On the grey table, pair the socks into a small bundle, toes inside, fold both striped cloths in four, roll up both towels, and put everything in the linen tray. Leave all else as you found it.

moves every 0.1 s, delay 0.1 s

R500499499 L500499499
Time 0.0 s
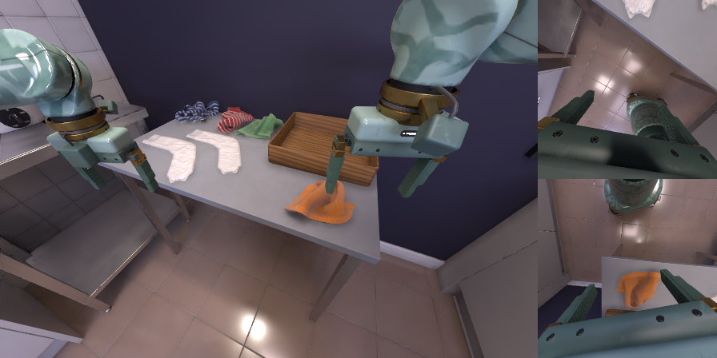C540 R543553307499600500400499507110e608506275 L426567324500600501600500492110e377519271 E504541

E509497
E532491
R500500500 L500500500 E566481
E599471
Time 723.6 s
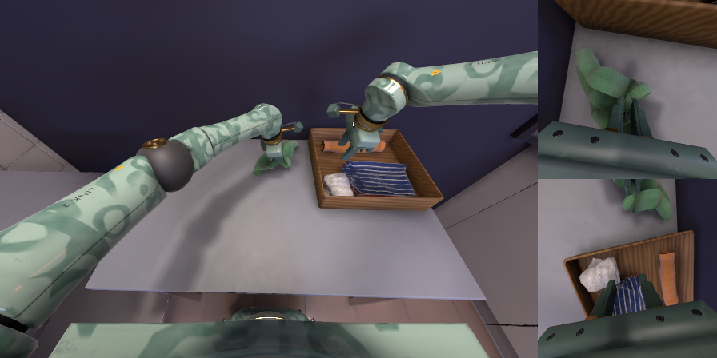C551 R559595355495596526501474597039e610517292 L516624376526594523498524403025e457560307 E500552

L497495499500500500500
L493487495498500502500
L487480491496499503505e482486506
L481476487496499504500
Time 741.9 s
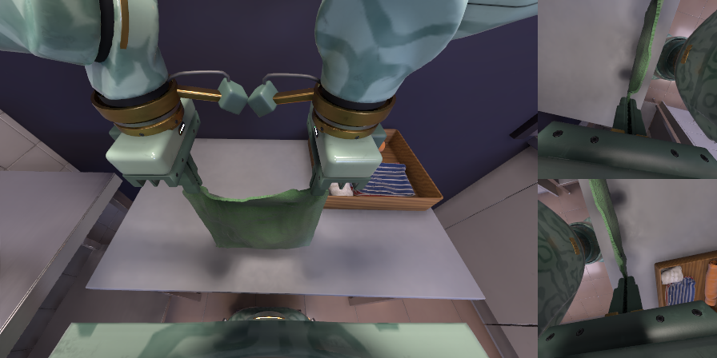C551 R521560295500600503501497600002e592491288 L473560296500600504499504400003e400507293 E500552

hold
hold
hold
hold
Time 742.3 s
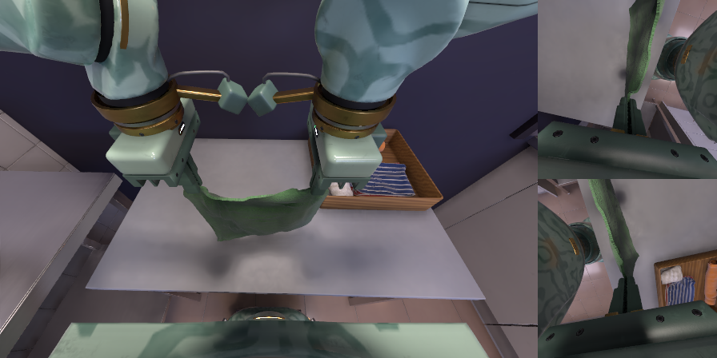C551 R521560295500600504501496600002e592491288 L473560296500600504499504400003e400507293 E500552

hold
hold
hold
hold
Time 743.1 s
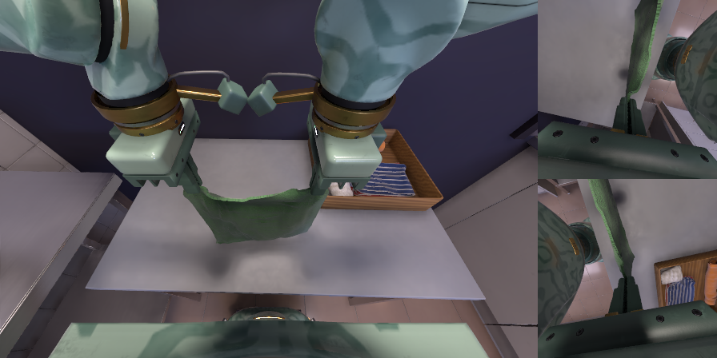C551 R521560295500600504501496600002e592491288 L473560296500600504499504400003e400507293 E500552

hold
hold
hold
hold
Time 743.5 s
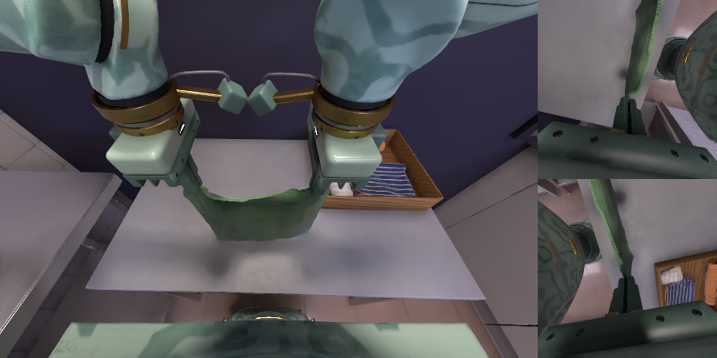C551 R521560295500600504501496600002e592491288 L473560296500600504499504400003e400507293 E500552

hold
hold
hold
hold
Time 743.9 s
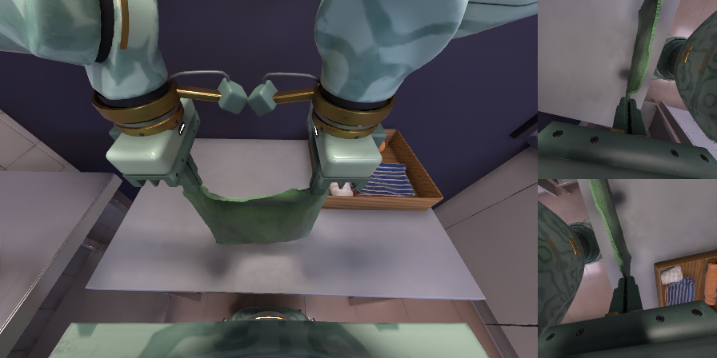C551 R521560295500600504501496600002e592491288 L473560296500600504499504400003e400507293 E500552

hold
hold
hold
hold
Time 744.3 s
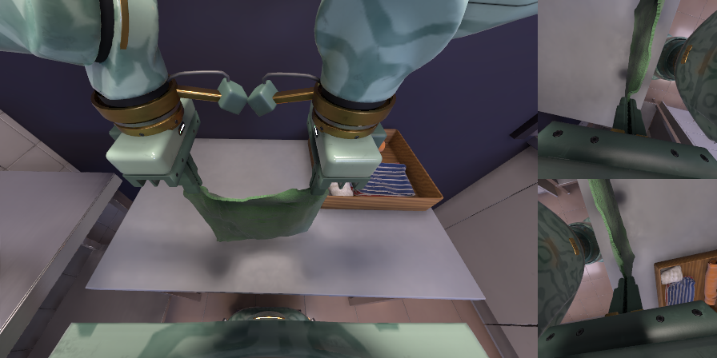C551 R521560295500600504501496600002e592491288 L473560296500600504499504400003e400507293 E500552

hold
hold
hold
hold
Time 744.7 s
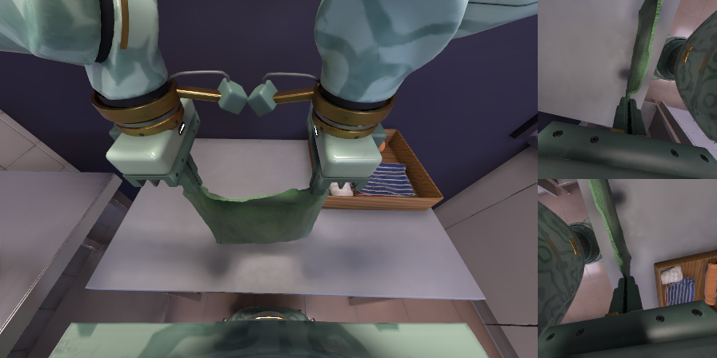C551 R521560295500600504501496600002e592491288 L473560296500600504499504400003e400507293 E500552

hold
hold
hold
hold
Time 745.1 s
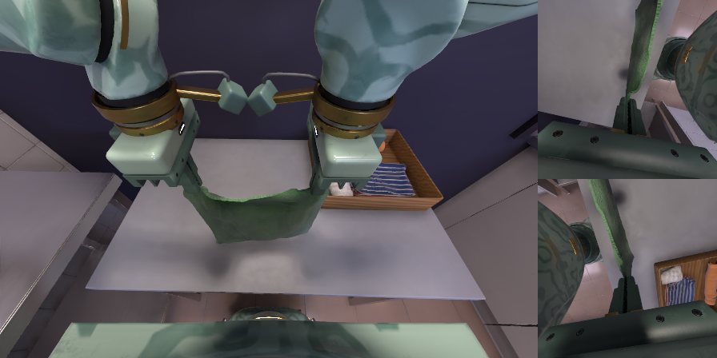C551 R521560295500600504501496600002e592491288 L473560296500600504499504400003e400507293 E500552

hold
hold
hold
hold
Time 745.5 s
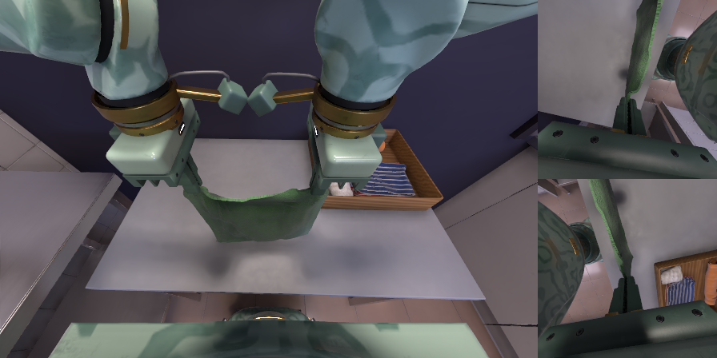C551 R521560295500600504501496600002e592491288 L473560296500600504499504400003e400507293 E500552

hold
hold
hold
hold
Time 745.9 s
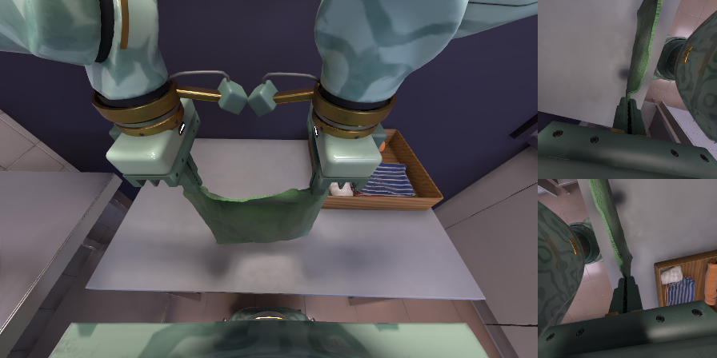C551 R521560295500600504501496600002e592491288 L473560296500600504499504400003e400507293 E500552

hold
hold
hold
hold
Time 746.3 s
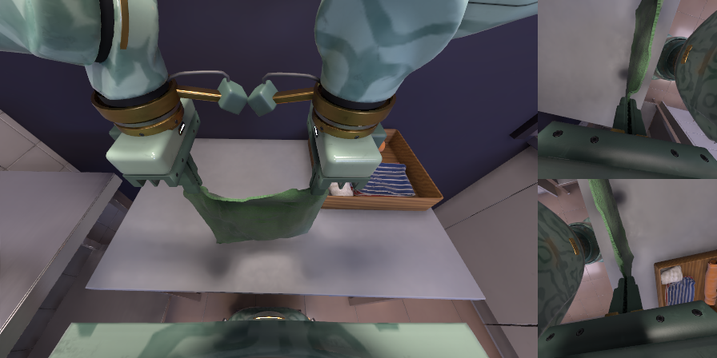C551 R521560295500600504501496600002e592491288 L473560296500600504499504400003e400507293 E500552

hold
hold
hold
hold
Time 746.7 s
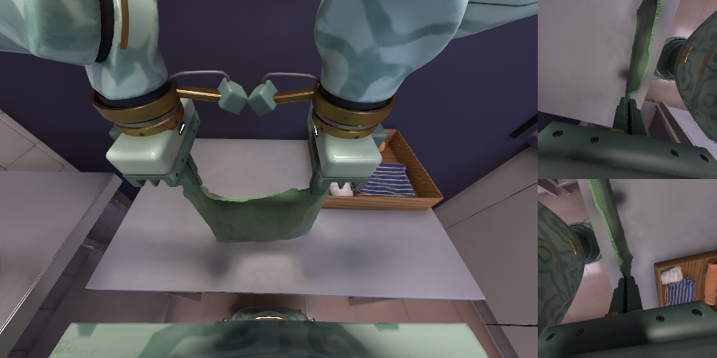C551 R521560295500600504501496600002e592491288 L473560296500600504499504400003e400507293 E500552

hold
hold
hold
hold
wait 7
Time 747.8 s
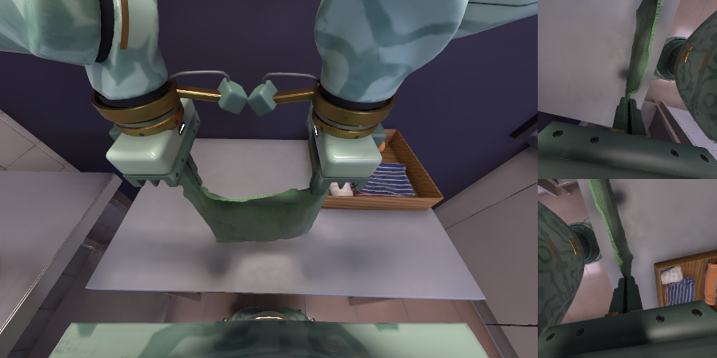C551 R521560295500600504501496600002e592491288 L473560296500600504499504400003e400507293 E500552

hold
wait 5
R503501483496500500500 L498501484496500500500
R505502468492500500500 L495502468492500500500
R505504464490501500500 L494503464491500500500
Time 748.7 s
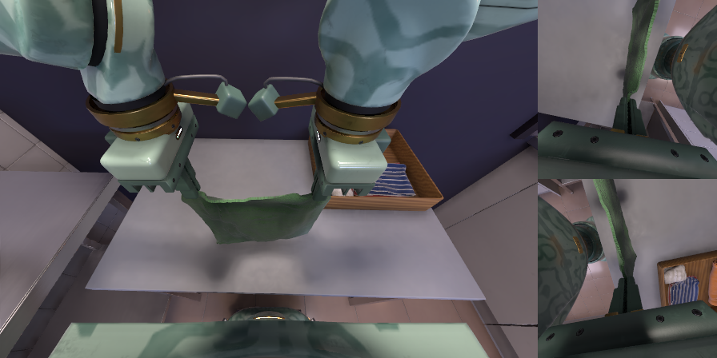C551 R522560291500600500501500600002e593491288 L472560291500600500499500400003e400507292 E500552

R504505471491501500500 L495505470491500500500
R503509487496500500500 L497509487496501500500
R502512503502500500500 L499512503501501500500
R501515513505500500500 L500515513505500500500
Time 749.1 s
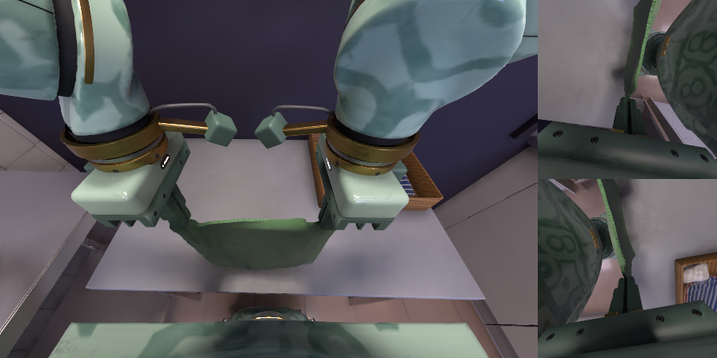C551 R523563282500600492501508600002e594494289 L470563283500600492498492400003e398508291 E500552

R500516518506500499500e496500503 L499516519506500500500
R500515522507500499500 L499515522507500501500
R500513524507500500500 L499514524507500501500
R501512525508500500500 L500513525508500500500
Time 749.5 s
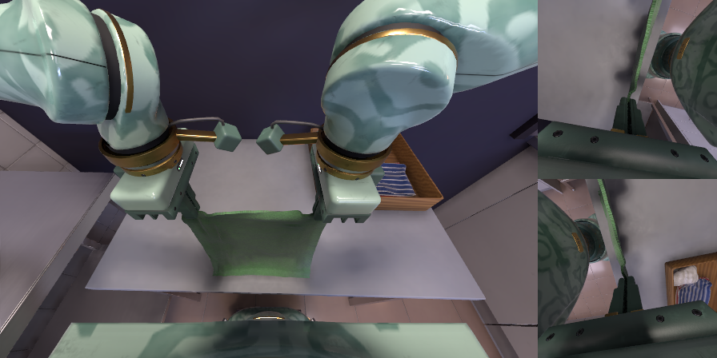C551 R523570290500600501501499600002e593495291 L471570291500600500499500400003e398513294 E500552

R502513527508500500500 L500513527508500500500
R501514529509500499500 L499514529509500500500
R500516530510501499500 L499517531510500500500
R500518531510501498500 L500519531511500500500
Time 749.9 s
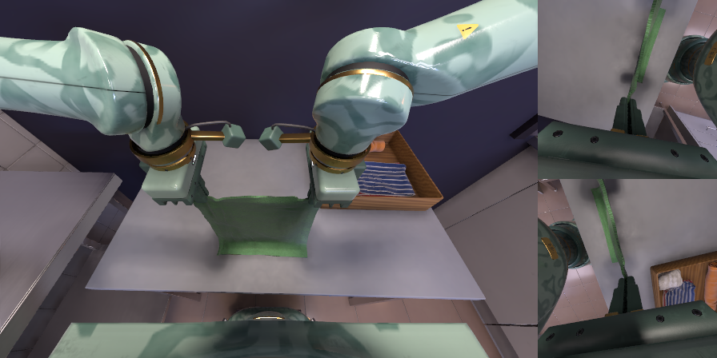C551 R523576302500599512501488599002e592497293 L471576302501599511499511401003e398518296 E500552

R501519531510500498500 L500520531511500501500
R501520531510500498500 L500521530510500501500
R501522529510500499500 L499521529509500500500
R500523528509500499500 L499523528509500500500
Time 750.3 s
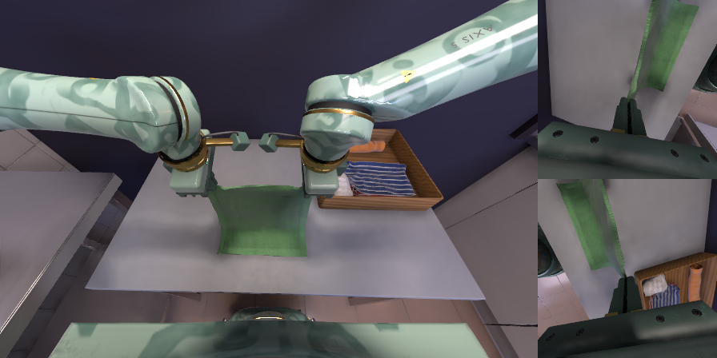C551 R524584314503597524501475597002e588500296 L471584315500597524499524403003e399526298 E500552

R501524528509501498500 L499524528509500500500
R501524528509501498500 L499525528509500500500
R501525528509500498500 L499526528510500500500
R501527528510500499500e485513510 L499527528510500501500
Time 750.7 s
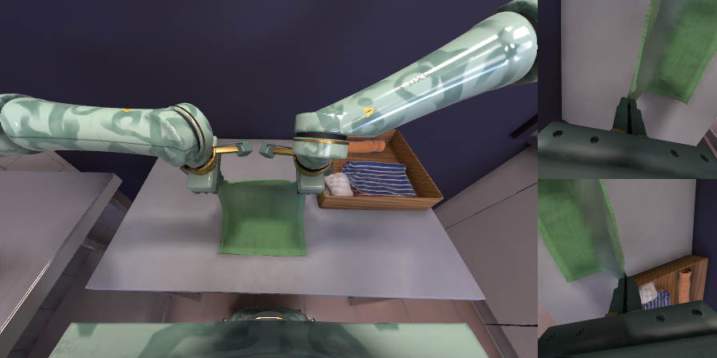C551 R524595326505593535502464593002e583505301 L471595326501594535499535406003e399535299 E500552

R501528528510500499500e485517511 L499528528510500501500e503530500
R501529528511501499500e486521511 L500530528511500500500e502532498
R501529528511501499500 L500530528511500500500e503528498
R500527527511500499500 L499528526511500500500
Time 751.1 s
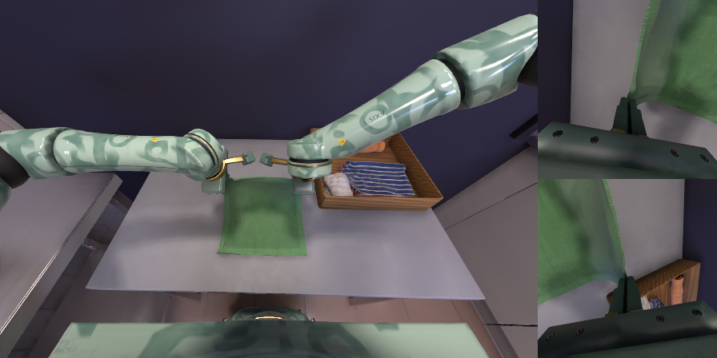C551 R524607338507588548502452588002e577513305 L471607338501588548499548412003e400548299 E500552

R500525526510500499500 L499525525511500500500
R501522524510500499500 L499523523510500500500
R501520522510500499500 L499521522509500500500
R501518521509500499500 L499518520509500500500
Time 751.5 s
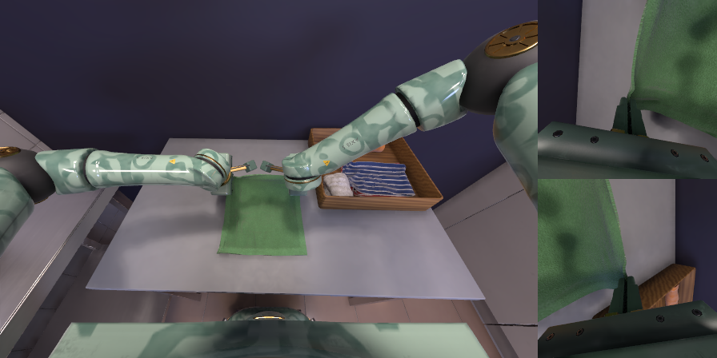C551 R524618348508580559501441581002e572523309 L471618349501581559499559419003e402557299 E500552

R501516520509501499500 L499516519509500501500
R500513517509501500500 L499514517509500501500
R501511514508500499500 L500511514509500500500
R501506508505500499500 L500506508
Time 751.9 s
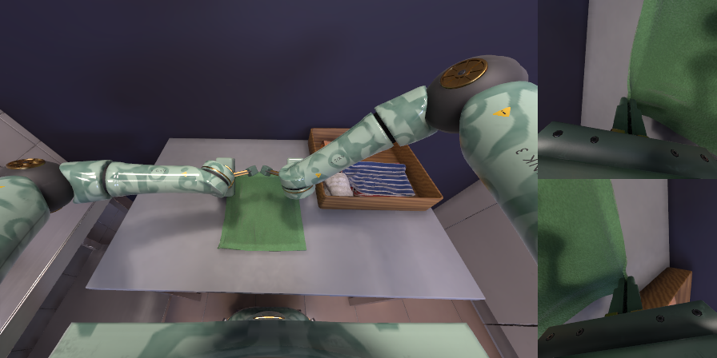C551 R524625355509573568501432573002e568531311 L472625356501573568499568427003e405563298 E500552

R500501503503500500500
hold
L499499500
hold
hold
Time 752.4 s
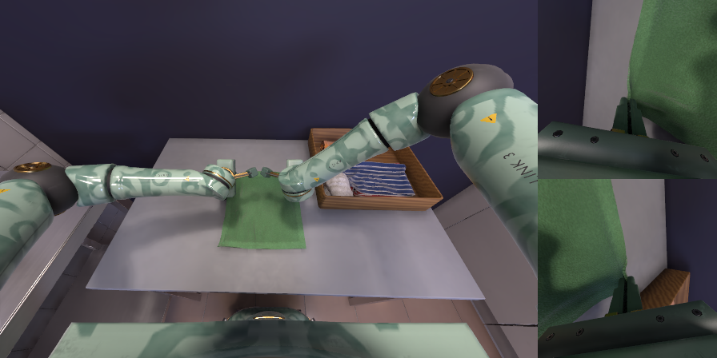C551 R524626357509571570501429571002e567533311 L472626358501571570499570429003e405565298 E500552

R501499500 L499499500
hold
L499499500
R501500500
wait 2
R502498499 L498498499501500500500
R502496497 L497497498502500500500
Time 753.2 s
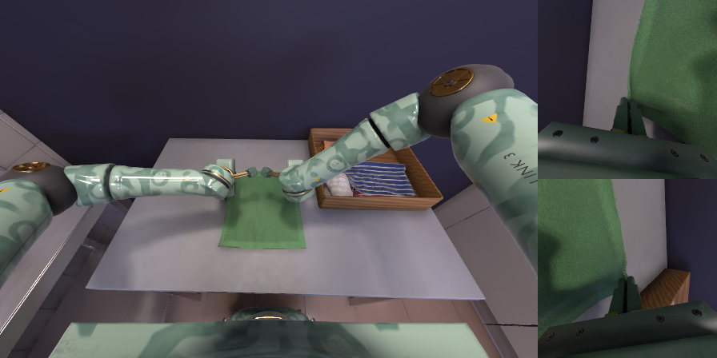C551 R524626357509571570501429571002e567533311 L471625358501571570499570429003e405564298 E500552

R503496496502501499500e496495500 L497496496
R503497495e493493500 L498497495502500501500
R502499494e490493500 L498499494
R502502493501500500500e486491499 L498502492
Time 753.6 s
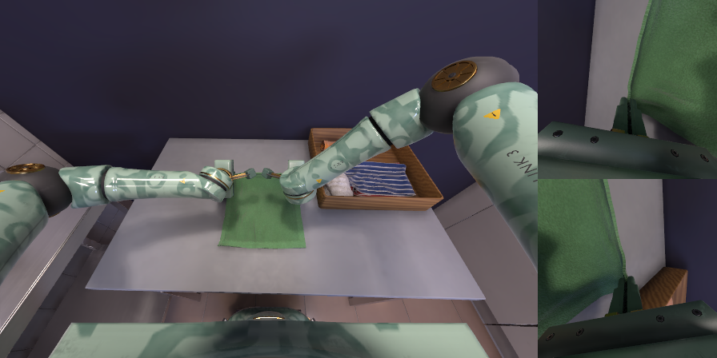C551 R525624356510569571501428570002e566531311 L471624356502569572499572431003e403564297 E500552

R502504492502500500500e483492499 L498504492501499501500
R502503493e483494499 L498504492502499500500
R502502495
hold
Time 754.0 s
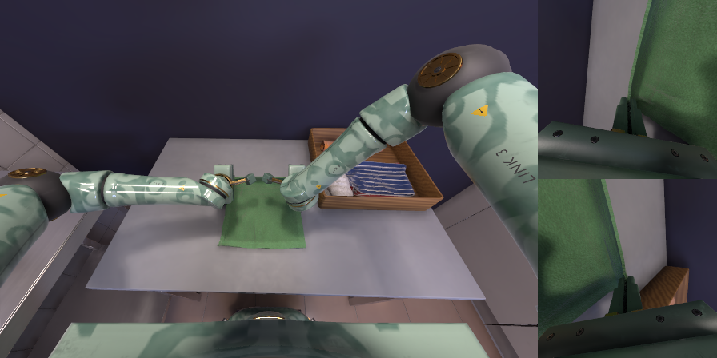C551 R525626353509568573501427568002e561528310 L471626353502568573499573432003e403566296 E500552

hold
hold
R501502497 L499502497499500500500
R501504494499500500500 L499504495498501500500
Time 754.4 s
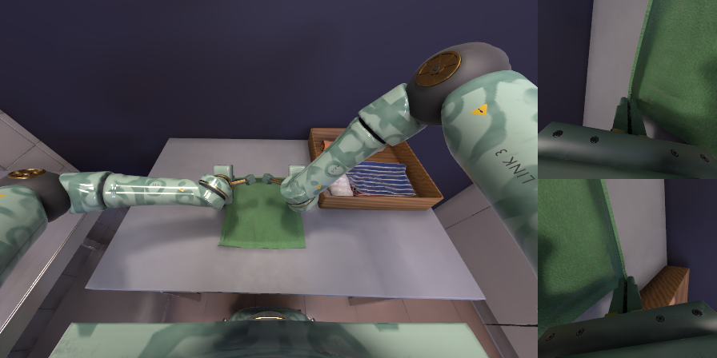C551 R525626353509568573501427568002e560528310 L471626353502568573499573432003e403566296 E500552

R501505492498500500500 L499505493498501499500
R501505493497500500500 L499505493498501499500
R501505493497500500500 L499505493498501499500
R501505492497500501500 L499505493498501500500
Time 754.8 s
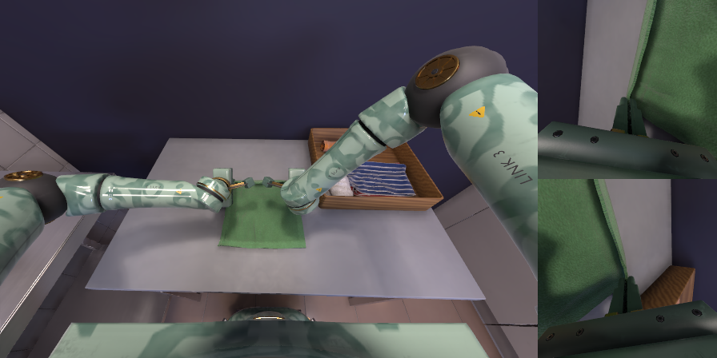C551 R525628350508571570501429571002e560529311 L471628350505571571499571429003e401566295 E500552

R501505493498500501500 L499504493498501500500e499498500
R501504494498499501500e500501500 L499503493498500499500
R501502496 L499502496498500500500
R501500498
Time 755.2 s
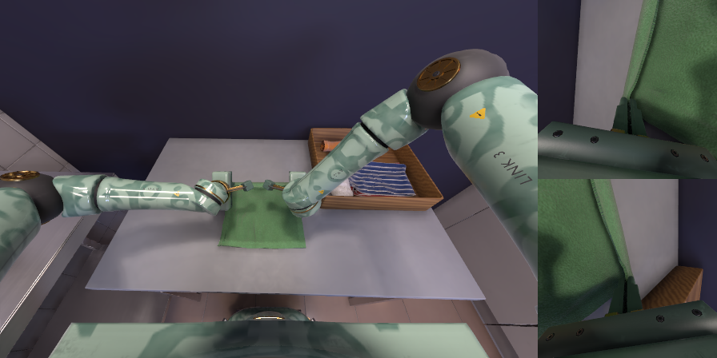C551 R525630347506573568501432573002e561529311 L471629348507573568499569427003e400566294 E500552

hold
hold
R501499498500501499510 L499499499500499500510
R501499497499501499500 L499499498499499500500
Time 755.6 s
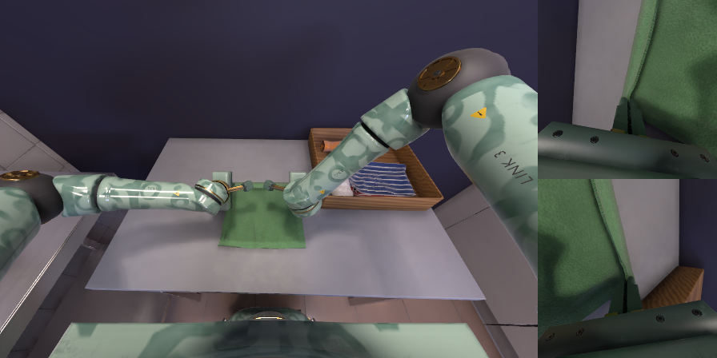C551 R525630347505573568501432573002e561529311 L471630348507573568499568427004e400566294 E500552

R500498497 L500499496
R500498496499500500500 L500498495499500500500
R500497493497500500500 L500497493497500500500
R499495491496500500500 L500495491496500500500
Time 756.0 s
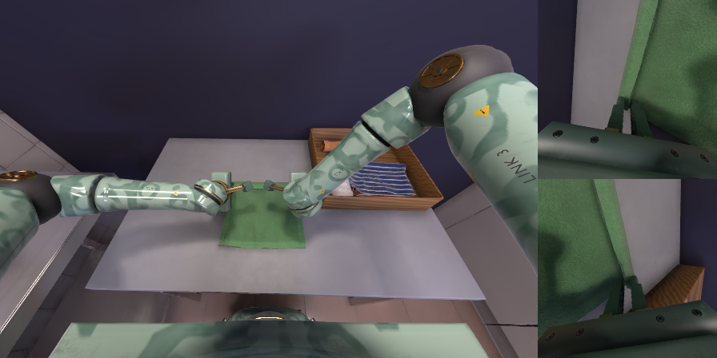C551 R525629346506574567501433574012e561528310 L470629346506574567499567426013e400566294 E500552

R499494491495500500503 L501493491495500500503
R500492492495500500510 L501492492495500500510
R499490494491499501500e516490498 L502490495491500499500
R497488497488499502507e524493498 L503488498488501499508
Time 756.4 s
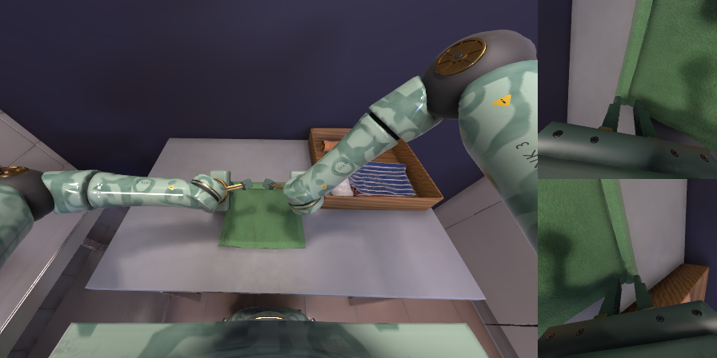C551 R525627342506579561501439579022e563525310 L471627343506579561499561421023e399563294 E500552

R495487499486499502500e527495497 L505487500486501498500
R495489500486499502500e522501498 L506489500485501498500
R494493502485499502500e518506499 L506493501485501498500
R495499504484499502503e514511500 L505499502484501498500
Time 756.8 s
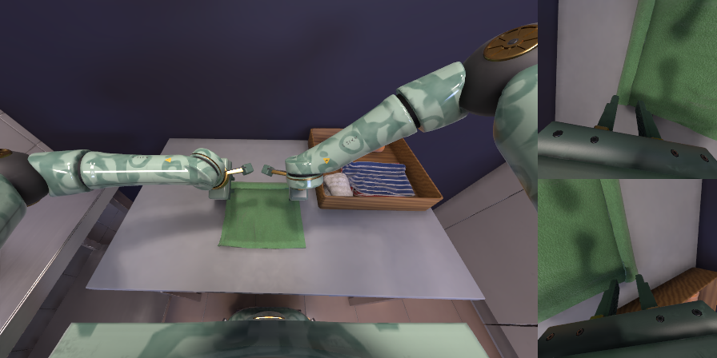C551 R523622342503590544501456590029e573523309 L473622343509590543499543410031e400556297 E500552

R495500508483500502500e507510500 L505499508483501497500
R496501508483500502500 L505501509483500497504
R495501510484499502500 L505500510484500497500
R496501511484499502503 L504501510484500497500
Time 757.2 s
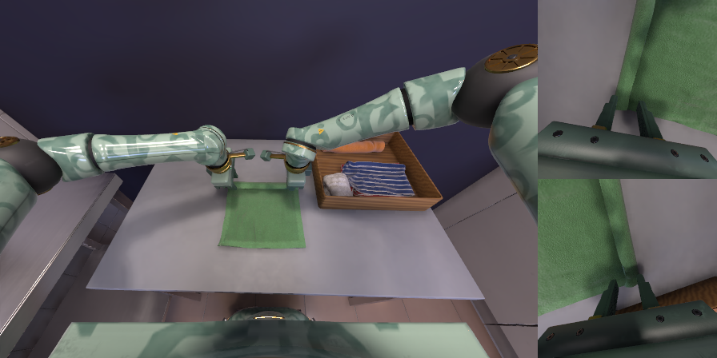C551 R521622346500598520502480598032e576528309 L475623346513597520499520402035e404554301 E500552

R496501509484500502500 L504501509483501497500
R497500507485500502500 L504500507484501497500
R498499504490499502500 L502499504491500498500
R499499501
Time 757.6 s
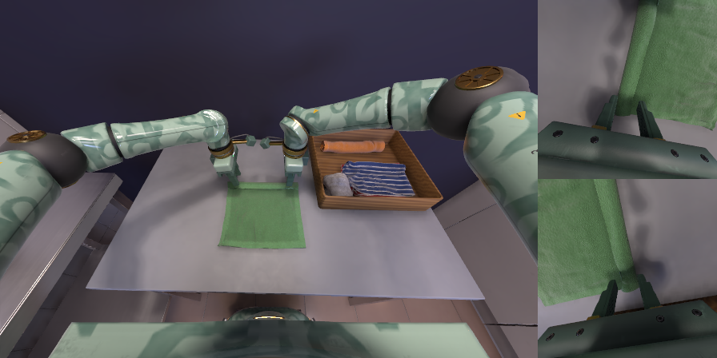C551 R520623349497600498502502600035e572534310 L476623350517598497499497400035e412554305 E500552

R499499499 L500499499500500500500
hold
hold
hold
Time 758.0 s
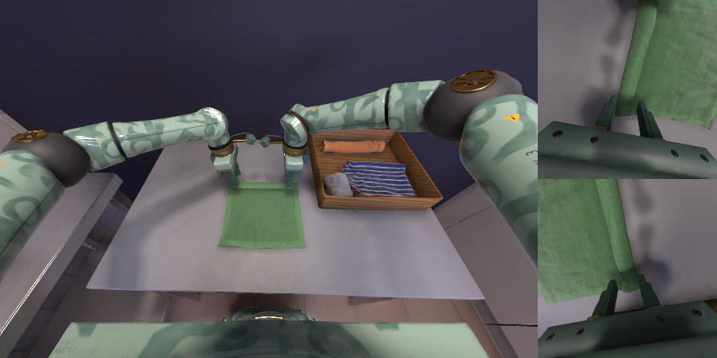C551 R519623349496600497501503600035e572535311 L476623350517598497499497400035e413554305 E500552

hold
L500499498
hold
hold
hold
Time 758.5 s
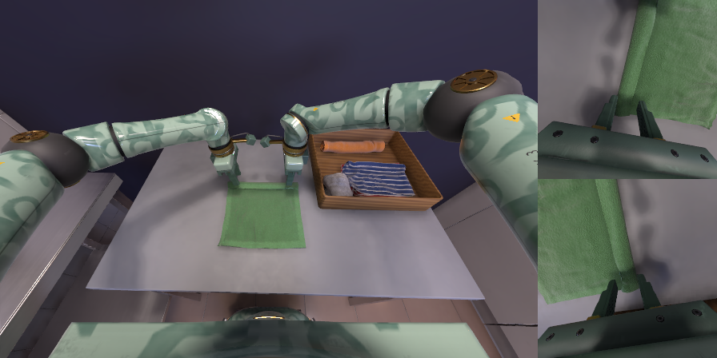C551 R519623349496600497501503600035e572535311 L476623350517598497499497400035e413554305 E500552

R500505502499500500500 L500505502498500500503
R499510505497500500503 L499510504497500500500
R498514505496500500500 L499513505497500500500
R499514504497500500500 L499514504497500500500
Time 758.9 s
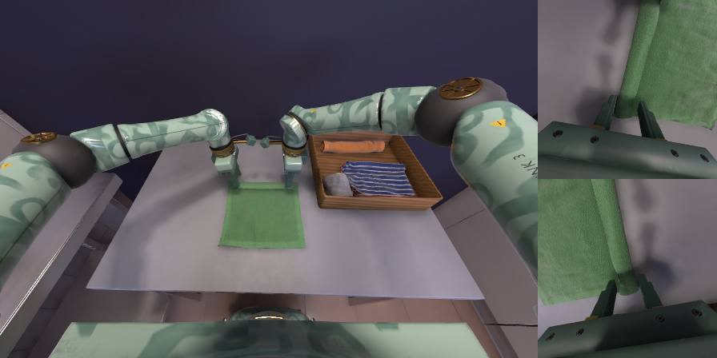C551 R519626351496600494501506600038e570537311 L476625351517598494499494400038e415555305 E500552

R500515502498500500500 L500514502497500500500
R500514501 L500514500
R500512500499500500500 L500512499499500500500
R500509499499500500494 L499509499499500500495
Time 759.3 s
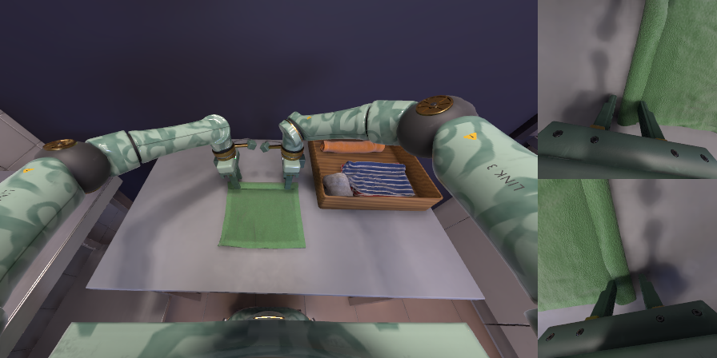C551 R519632352496600491501509600038e566543311 L476632352517598490499490400038e419559306 E500552

R500505499498500500500 L500505499
R500502499498500500495 L500502499499500500495
R500501499498500500500 L500502499498500500500
R500501498498500500493 L500502499498500500493
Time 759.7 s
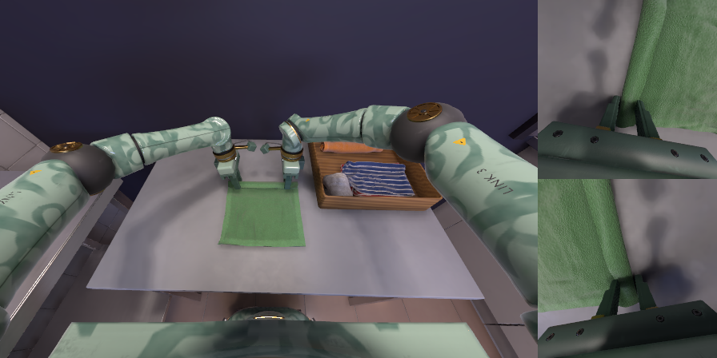C551 R519634352496599488501512599027e565546311 L476633352518598488499488401028e420560306 E500552

L500501497498500501500
R500502497498500500495 L500502497498500501494
R500501497 L500502497498500500500
R500502496498500500493 L499502497498500500495
